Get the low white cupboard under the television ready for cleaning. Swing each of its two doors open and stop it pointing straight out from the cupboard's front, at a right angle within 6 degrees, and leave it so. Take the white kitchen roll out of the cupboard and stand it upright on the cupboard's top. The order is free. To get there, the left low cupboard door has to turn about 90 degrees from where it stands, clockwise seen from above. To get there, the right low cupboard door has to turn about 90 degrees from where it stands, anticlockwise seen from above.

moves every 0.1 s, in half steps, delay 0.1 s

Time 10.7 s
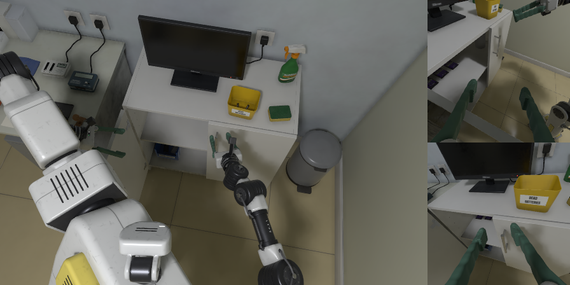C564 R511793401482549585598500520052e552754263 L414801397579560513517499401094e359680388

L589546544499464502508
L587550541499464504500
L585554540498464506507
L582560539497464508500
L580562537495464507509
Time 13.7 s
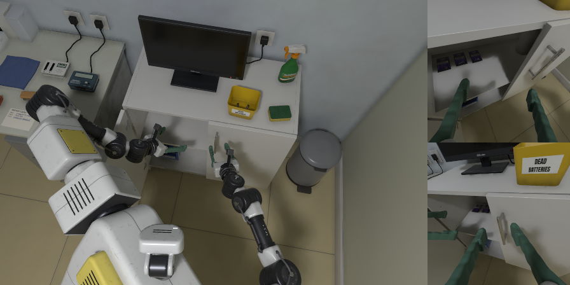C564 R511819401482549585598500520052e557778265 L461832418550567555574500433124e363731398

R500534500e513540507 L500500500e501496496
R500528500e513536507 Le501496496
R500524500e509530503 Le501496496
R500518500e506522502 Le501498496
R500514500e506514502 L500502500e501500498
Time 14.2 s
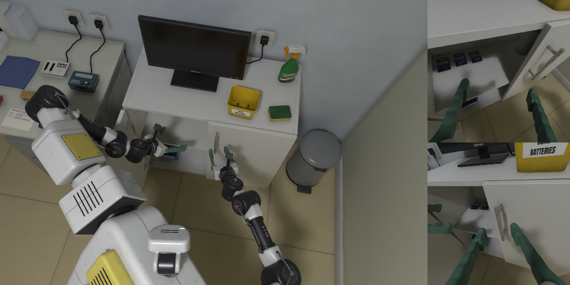C564 R511826401482549585598500520052e560786266 L461832418550566555574500433124e363730397

Re504508501 Le503502499
L500502500
hold
hold
hold
Re493518495
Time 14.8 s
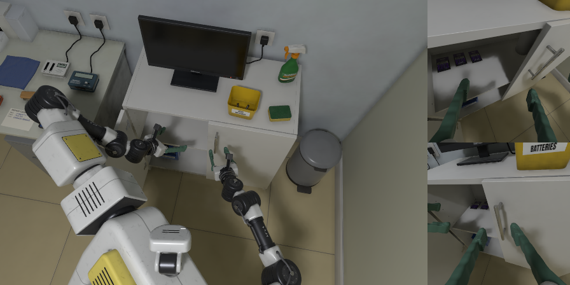C564 R511827401482549585598500520052e561788266 L461832418550566555574500433124e363730396

Re486530493
R499502502e483530494
R497508516502500501500e477520505
R493518533504502501500
R488526551506502500500
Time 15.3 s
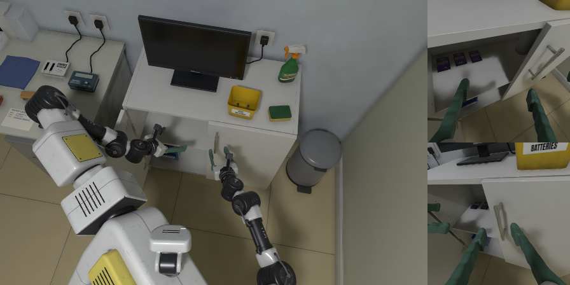C564 R511828402482549585598500520052e557794266 L461832418550566555574500433124e363730396

R485532561506504500500
R486530559506504500500
R489524549506502500500e443504531
R496516530504502501500e461506516
hold
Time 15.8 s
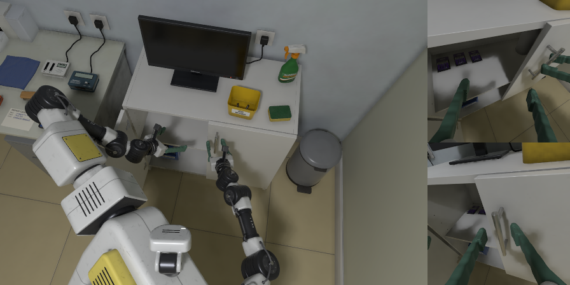C564 R508836417484545588598500519052e543794275 L461832418550567555574500433124e364730396

hold
R498500499500500500460
R498500499500500500460
R500500500500500500460
R500500500500500500460
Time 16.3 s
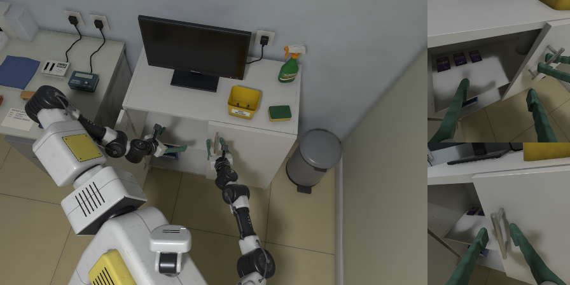C564 R508836418484544588598500518041e541794276 L461832418550567555574500433124e363730396

R500500500
hold
hold
hold
hold
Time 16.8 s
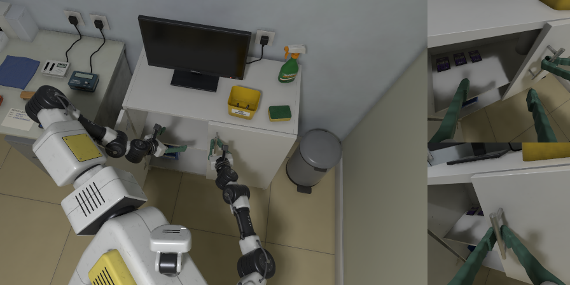C564 R508837418484544588598500518009e541794276 L461832418550567555574500433124e363730396

R496500486500498500500
R497500467500496500500
R497500442500492500500
R500500422500486500500
R507500407500484500500
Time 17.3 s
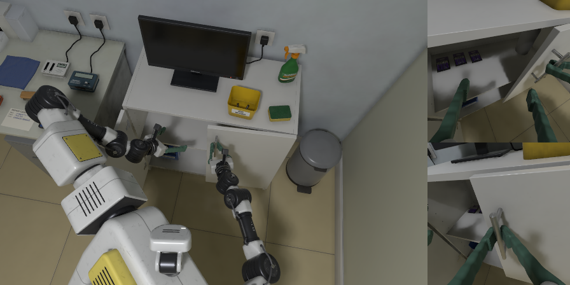C564 R508837411482544588598500520008e547797270 L461832418550567555574500433124e363730396

R513500396499482502500
R522500393499482502500
R528500395500482500500
R536500398500484500500
R543500401500484500500
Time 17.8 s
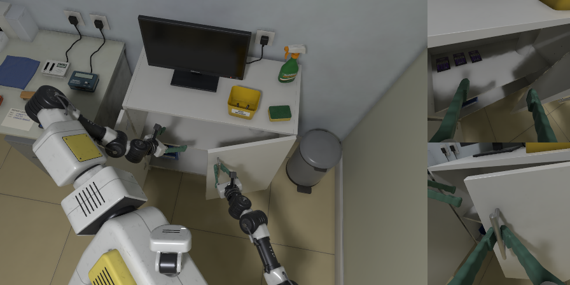C564 R512837384469544584594500535008e567802248 L461832418550566555574500433124e363730396

R551500401500484500500
R556500405499482502500
R563500410499484502500
R568500414500484500500
R575500420500488500500
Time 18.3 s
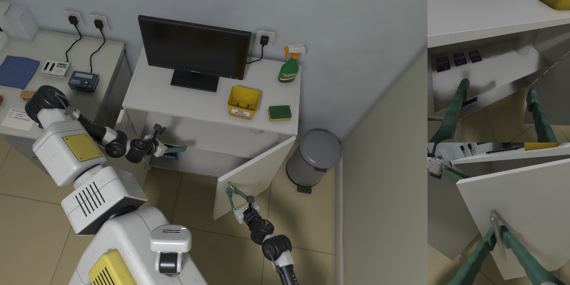C564 R526836357457544579588500548004e582798224 L461832418550566555574500433124e363730396

R580500424498488499500
R584500430498488499500
R588500436500490500500
R593500441500490500500
R597500447500490500500
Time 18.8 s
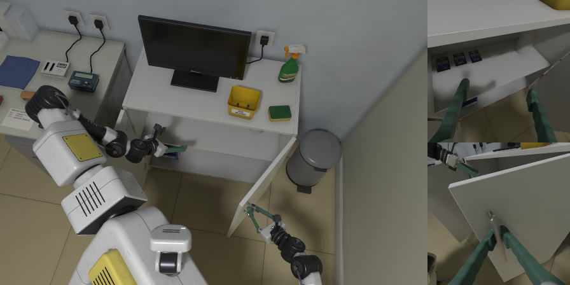C564 R548836337448544573581500558003e590789205 L461832418550567555574500433124e363730396

R601500455498490499500
R605500460499492497500
R605500467499492497500
R600502474498494499500
R583502480498496499500
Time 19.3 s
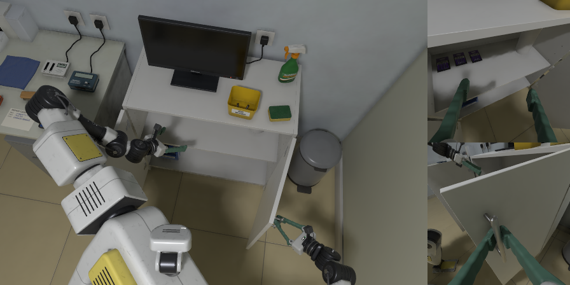C564 R574836326440543568575500566003e594779204 L461832418550567555574500433124e363730396

R564502486498498499500
R537500490
R518500491
hold
R505500491
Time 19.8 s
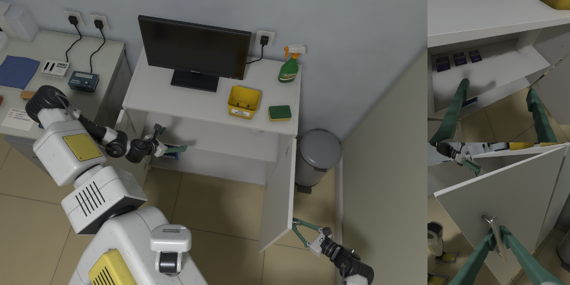C564 R588836324438543565572500569002e596773212 L461832418550567555574500433124e364730396

R505500491498500499526
hold
hold
hold
hold
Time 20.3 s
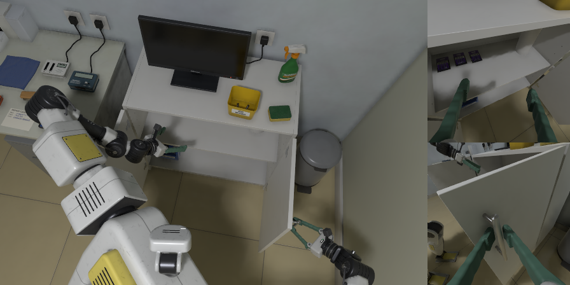C564 R588836323438544565573500569032e596773211 L461832418550566555574500433124e363730396

hold
R502500501 L502500501
R510494491 L515502505501498498500
R520486479 L536508513503496497500
R534476463 L559516519506494496500
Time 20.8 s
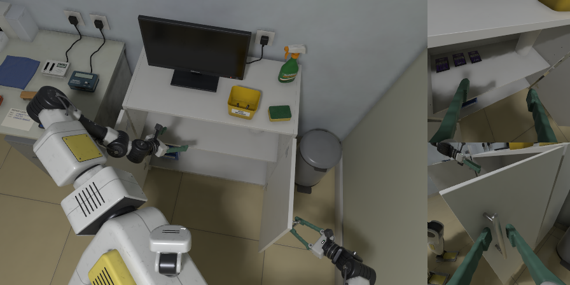C564 R590835322438544565573500569032e596772211 L463832419550566556575500433124e364731397

R542466451500500500508 L578518525506492496500
R531458441 L592520528506490496500
R509454438500500500512 L599520531508488496500
R494462445 L600520529508488496500
R489472458 L601520527508488496500
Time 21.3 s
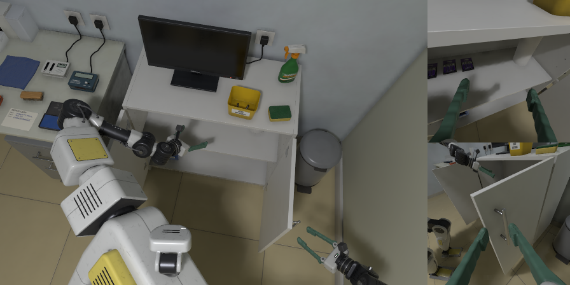C564 R596825307439544566573500568044e598766199 L487838426548560564580500440124e374760404

R491484478 L601522525508488496500e588606508
R496494492 L601526525508490494500
L594526522510492495500
L582526520510492495500
L577526521511494493500
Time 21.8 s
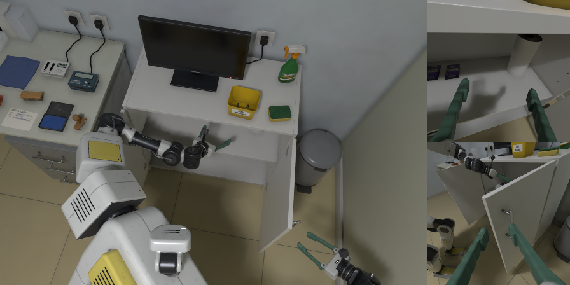C564 R594822303439544565573500568044e598764191 L513845431544554572585501448124e399786405

L585532523513494492500
L592534528515494493500
L596536529515494493500
L593536530515496493500
L587534530513498492500
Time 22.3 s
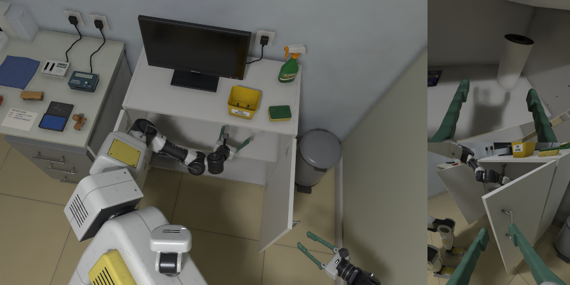C564 R594822303438544565573500569044e598764191 L538854437542542581588501453124e430794403

L577532529512498491500
L561526526511498493500
L541518516
L518508508503500499500
hold
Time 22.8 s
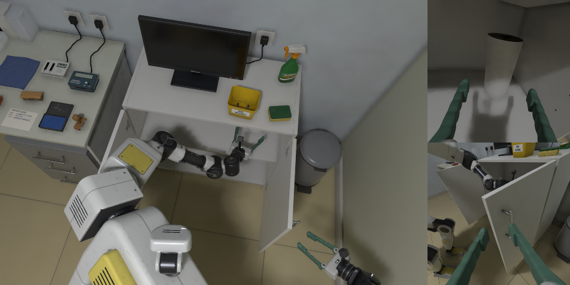C564 R594822303438544565573500569044e598764191 L555860443542532585589500455124e450802393

hold
hold
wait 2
L499502502
hold
hold
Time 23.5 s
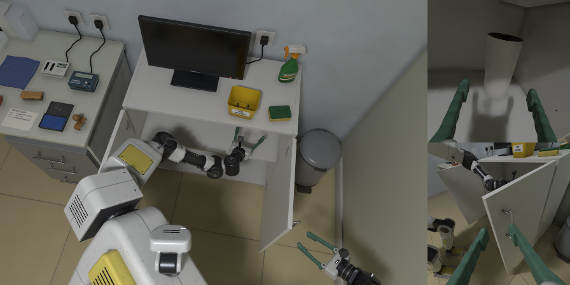C564 R594822303438544565573500569044e598764191 L555861443543532585589500455124e450802393

hold
R500504500 L500496500
R500514500e503512499 Le498504512
R500526500e506524496 Le495512520
R500532500e506532494 Le494518523
R502530501e506534494 Le496516524
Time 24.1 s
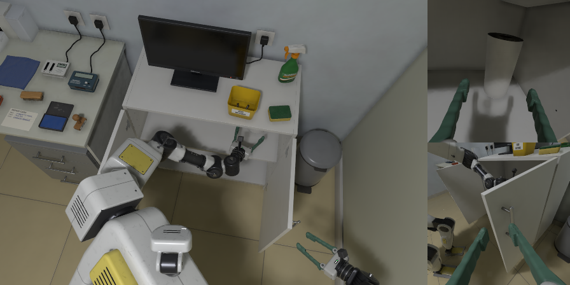C564 R594826303438544565573500569044e599767191 L555861443543532584589500455124e450803395

R500528500e506534494 L500498500e497516520
R500522500e506528494 L499500502e498516516
R502514501e504520495 L502502501e500512511
R501504498
hold
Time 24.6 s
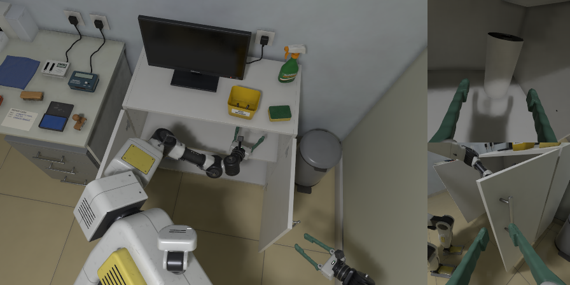C564 R594833303439544565573500568044e600775190 L555861444543532584589500455124e449808400

hold
hold
hold
L508502520
L518502540503500499500
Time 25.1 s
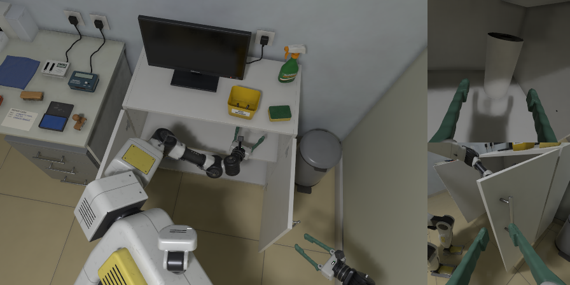C564 R594832303438544565573500569044e600775189 L555861444543532585589500455124e450808400

L528504559
L535506569503502499500
L536504574
L534504571
L531502564
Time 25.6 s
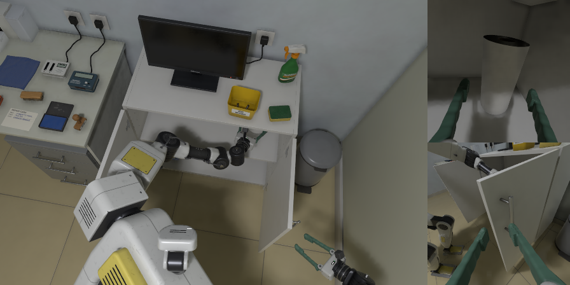C564 R594832303438544565573500568044e600775189 L563862459543530585589501455124e455810397

L526502552
L522502546
L523502544
L522500541
L519500536
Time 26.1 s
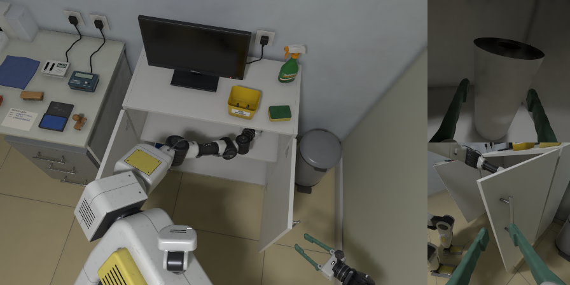C564 R594832303438544565573500568044e600775189 L570863474543530585589500455124e466809392

L511500523
hold
hold
L501500498500500500473
hold
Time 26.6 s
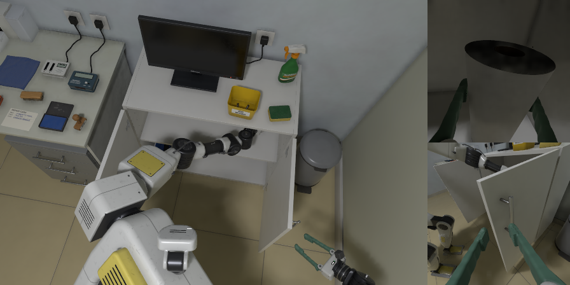C564 R594832303438544565573500569044e600775189 L573863479543530585589500454124e472807388

hold
hold
hold
hold
L498500499
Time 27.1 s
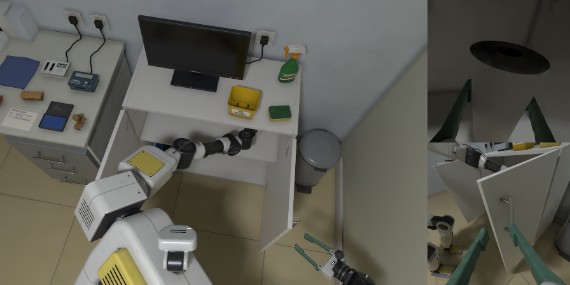C564 R594832303438544565573500568044e600775189 L573862479543530585589500454101e472807388

L494492492
L491484482
L495478465498502499500
R500500500 L498482444500506500500
L504496423500512500497
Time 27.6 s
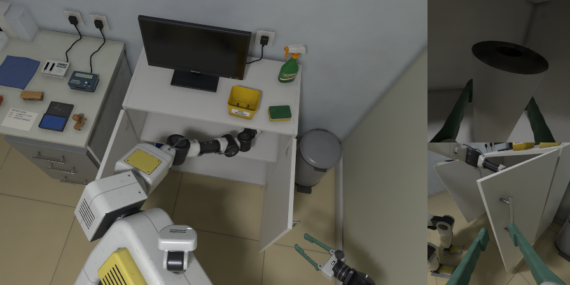C564 R594832303438544565573500569044e600775189 L572859473544531584588500453099e466807393

L510510406500516500500
L508508397501518498500
L505502394501518498500
L501496394500518500500
L499490394500518500500
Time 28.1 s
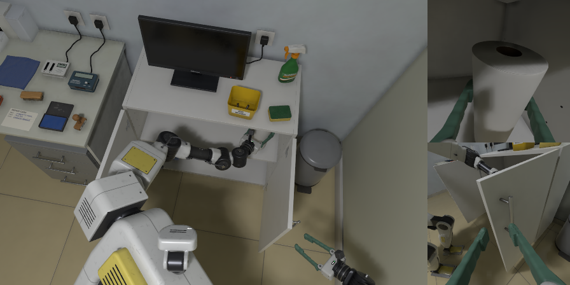C564 R594832303438544565573500569044e600775190 L572860447557530577580500441098e455809397

L497490395500516500500
L497494393501518498500
L499496394501518498500
L497496395500518500500
L498496397500518500500
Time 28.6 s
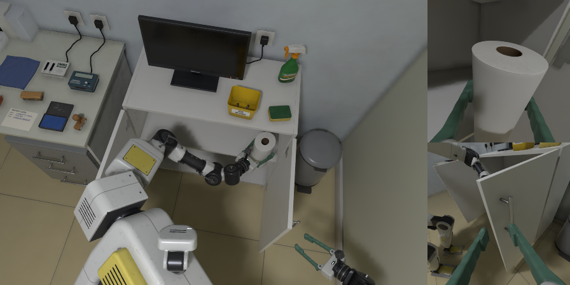C564 R594832303438544565573500569044e600775190 L571858418568531566570500428098e450808399

L497496406503516499500e514498496
L499496423503514499500
L500496447500510500500
L501498473
hold
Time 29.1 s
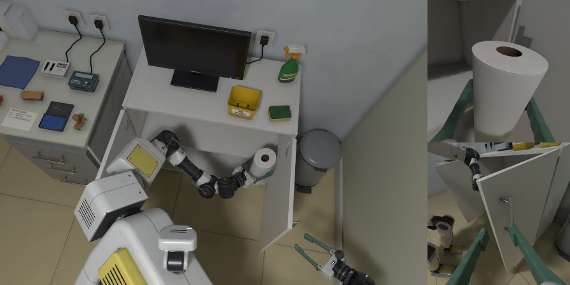C564 R594832303438544565573500569044e600775190 L569858398576531557560500420098e452808398

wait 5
L501498498
hold
hold
hold
L491482501500504500500
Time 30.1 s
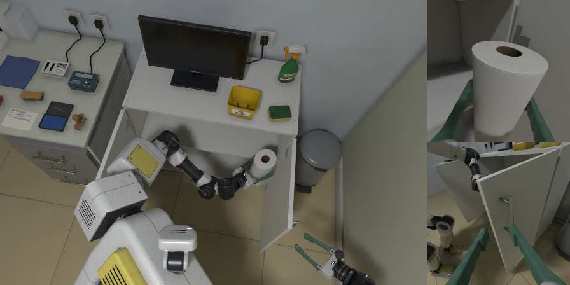C564 R595832303438544565573500569044e600775190 L569858397576530557560500420098e453809398

L480460502500508500500
L468438501500512500500
L460424501500516500500
L454412503501518498500e421432549
L451408502501518498500
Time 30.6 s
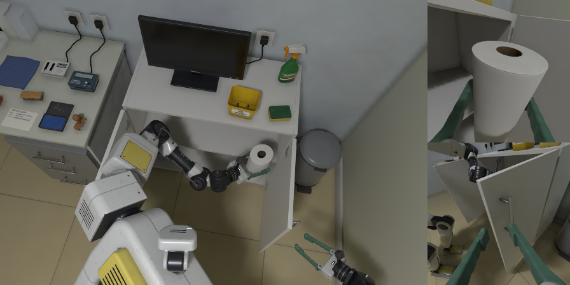C564 R595832303438544565573500569044e600775190 L562843398581531550552500415098e442801406

L449408501500518500500
L448408503500518500500
L446408504500518500500
L446408504500516500500
L444408504500514500500e401414504
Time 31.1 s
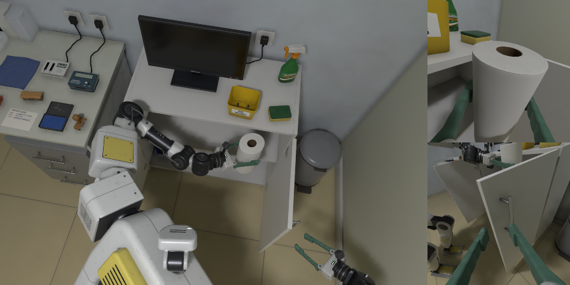C564 R594832303438544565573500569044e600775190 L548819399588530536538500407098e418781415

L441412505500514500500
L440412509497514501500
L439414510497514501500
L438414514500512500500
L438416519500510500500
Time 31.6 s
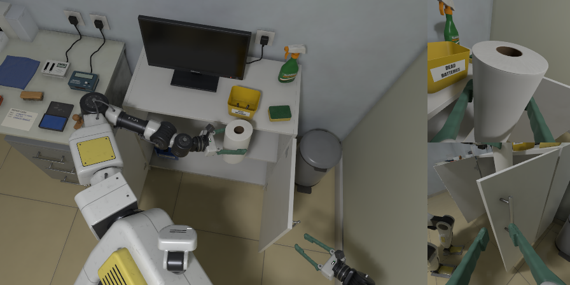C564 R594832303438544565573500569044e600775190 L532795401592530525526500403098e391762413

L439416523499508502500
L438418527499508502500
L436424539500506500500
L435434552500504500500
L438448567e447508463
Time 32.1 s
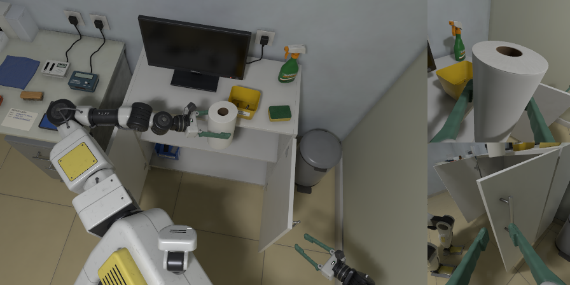C564 R594832303438544565573500569044e600775190 L515774409594530518519500402098e368757402

L444462580500502500500
L451474591
L458484596
L465488600500498500500
L472494598500496500500
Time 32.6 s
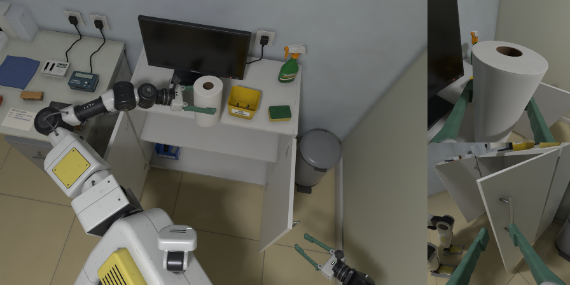C564 R594832303438544565573500568044e600775190 L502766432594530517517500402098e359758394

L482514587
L491530569
L497534545
L500530523e504506506
L502526511e503508503
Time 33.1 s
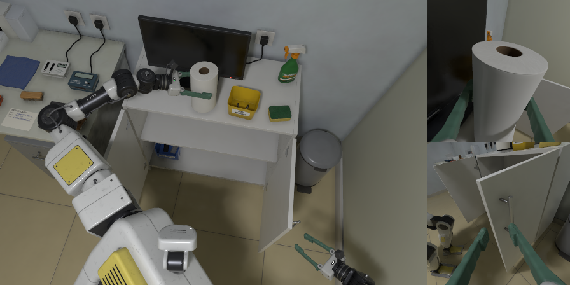C564 R594832303438544565573500569044e600775190 L499771451594530518519500402098e361757396

L504522508
L502514505500498500500
hold
L500504500
hold
